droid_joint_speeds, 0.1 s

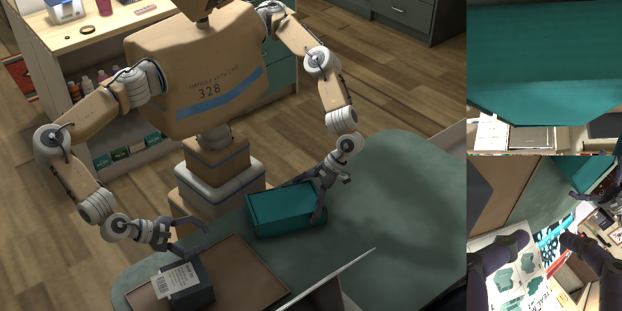R joints 95 83 -120 93 -14 44 16, 418 -372 140, 40 78 -48, -41 62 67, 28, tips 0 -22 146, 0 22 147. L joints 88 -9 -132 36 -27 59 -41, 451 -20 47, -29 -53 -80, 88 -48 0, 126, tips 0 87 139, 0 -87 138. Torso joints 409. Base. Camera 1242 -856 1196, -62 46 -64, 66 75 -9

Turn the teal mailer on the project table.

[-0.67, -0.09, 0.29, -1.12, 0.74, 0.95, 0.77, 0.80, 0.000, 0.010, 0.003, 0.000, -0.013, 0.006, 0.03, 0.03, 0.02, 0.05, -0.02, 0.00, -0.01, 0.00, 0.000, -0.020, 0.011, 0.000, 0.018, 0.015, 0.000, 0.000, 0.000, 0.00]
